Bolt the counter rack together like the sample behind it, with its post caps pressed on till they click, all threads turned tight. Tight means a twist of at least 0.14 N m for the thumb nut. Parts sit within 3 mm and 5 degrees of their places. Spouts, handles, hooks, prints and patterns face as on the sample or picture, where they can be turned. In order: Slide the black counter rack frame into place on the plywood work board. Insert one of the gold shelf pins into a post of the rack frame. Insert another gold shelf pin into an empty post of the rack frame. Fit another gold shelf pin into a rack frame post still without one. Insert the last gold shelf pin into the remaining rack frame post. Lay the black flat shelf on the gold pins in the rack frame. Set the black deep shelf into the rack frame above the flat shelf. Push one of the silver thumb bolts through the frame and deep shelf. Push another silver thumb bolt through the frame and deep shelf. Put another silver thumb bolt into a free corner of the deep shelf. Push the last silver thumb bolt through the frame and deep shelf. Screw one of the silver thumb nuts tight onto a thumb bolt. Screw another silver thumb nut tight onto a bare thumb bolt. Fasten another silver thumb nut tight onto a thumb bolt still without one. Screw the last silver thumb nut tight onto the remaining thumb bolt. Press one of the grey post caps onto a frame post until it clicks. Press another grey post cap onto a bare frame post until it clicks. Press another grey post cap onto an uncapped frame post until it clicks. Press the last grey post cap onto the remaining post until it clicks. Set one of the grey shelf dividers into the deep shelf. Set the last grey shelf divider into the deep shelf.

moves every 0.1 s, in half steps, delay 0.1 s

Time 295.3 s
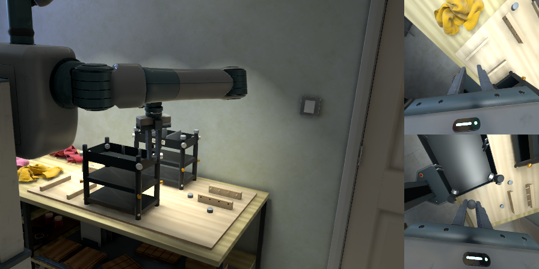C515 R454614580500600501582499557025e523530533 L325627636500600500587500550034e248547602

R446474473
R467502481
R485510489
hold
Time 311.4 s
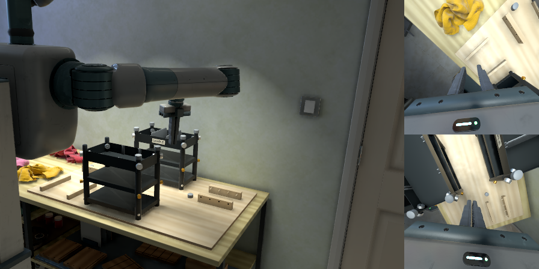C515 R474612618494600506582501558004e519532540 L325627636500600500587500550034e248547602

R563632543514500506500e491586502
R558638534512500505500e487586501
R551644524512500505500
R546646518512500505500
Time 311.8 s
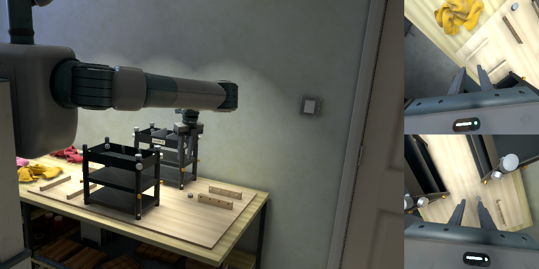C515 R486635627489599513582502558037e518546540 L325627636500600500587500550034e248547601

R538646512511500503500
R529640509510500505500
R518614508e461574513
R508584506507500502500e468552512
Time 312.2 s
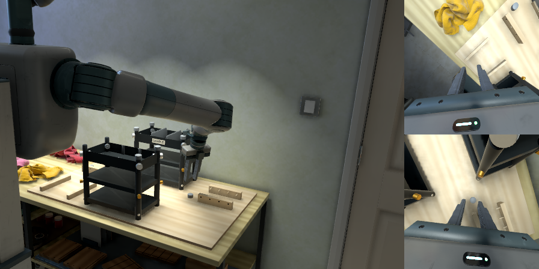C515 R493660630486597518582501558037e514562539 L325627636500600500587500550034e248547601

R503546503
hold
R499504499
hold
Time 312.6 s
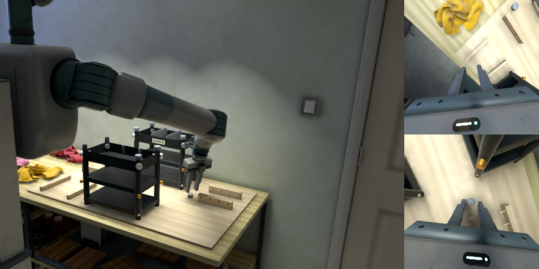C515 R494671631485597521582500558037e511569540 L325627636500600500587500550034e248547601

hold
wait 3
R499496499
hold
hold
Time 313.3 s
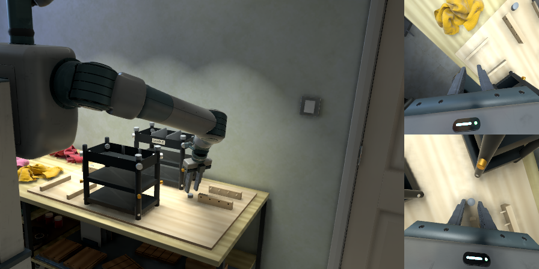C515 R494672631485597521582500558037e510569540 L325627636500600500587500550034e248547601

hold
R497512500500502500500
R496526501
R494536503
R496534504
